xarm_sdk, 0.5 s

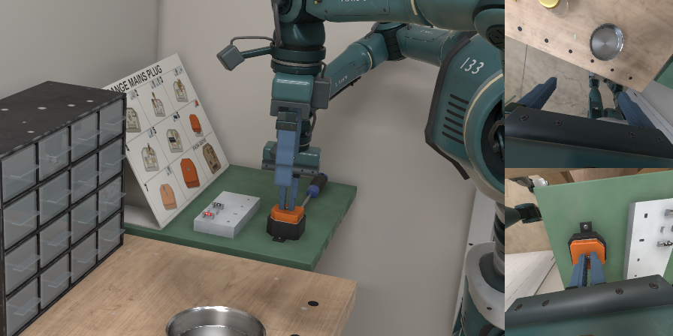R 388 -283 63, 1 0 -100, 100 -5 1, 8. L 364 262 341, 0 0 -100, 0 -100 0, 110. Base. Camera 304 1292 694, 9 -94 -34, -99 -13 7
right.set_servo_cartesian([388.0, -283.3, 62.8, 179.7, 0.3, 87.0])
right.set_gripper_position(62)
left.set_servo_cartesian([364.0, 262.1, 340.8, 180.0, 0.0, 0.1])
left.set_gripper_position(850)
base.move(0.0, 0.0, 0.0)

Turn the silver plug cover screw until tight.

right.set_servo_cartesian([388.2, -284.1, 62.6, 179.6, 0.2, 70.6])
right.set_gripper_position(182)
left.set_servo_cartesian([364.3, 261.7, 341.2, 180.0, 0.0, 0.1])
base.move(-0.2, -0.1, 0.0)
